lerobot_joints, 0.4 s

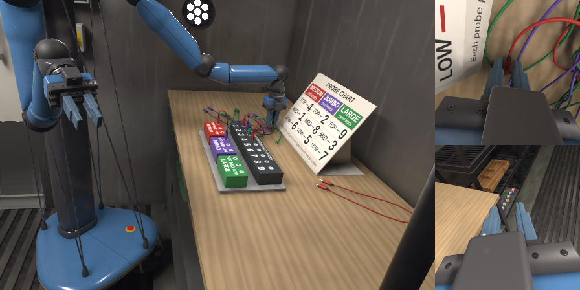R joints 17 0 143 0 -75 0, 524 -353 308, 89 -28 -37, -30 -95 0, 27. L joints 38 40 55 0 -95 -78, 539 571 32, 0 0 -100, -64 -77 -1, 17. Torso joints 676. Base. Camera 1058 -730 581, -46 77 -44, 83 56 10
{"right_j1.pos": 17.0, "right_j2.pos": 0.1, "right_j3.pos": 143.3, "right_j4.pos": -0.4, "right_j5.pos": -74.8, "right_j6.pos": 0.0, "right_grip.pos": 29, "left_j1.pos": 37.8, "left_j2.pos": 39.6, "left_j3.pos": 55.4, "left_j4.pos": -0.1, "left_j5.pos": -94.7, "left_j6.pos": -77.5, "left_grip.pos": 18, "t1.pos": 676.4, "forward.pos": 0.0, "left.pos": 0.0, "turn_left.pos": 0.0}

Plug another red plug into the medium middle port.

{"right_j1.pos": 16.8, "right_j2.pos": 0.1, "right_j3.pos": 143.3, "right_j4.pos": -0.6, "right_j5.pos": -74.9, "right_j6.pos": 0.1, "right_grip.pos": 29, "left_j1.pos": 38.7, "left_j2.pos": 39.9, "left_j3.pos": 51.3, "left_j4.pos": 0.4, "left_j5.pos": -91.2, "left_j6.pos": -79.0, "left_grip.pos": 19, "t1.pos": 676.4, "forward.pos": -0.1, "left.pos": 0.0, "turn_left.pos": 0.0}
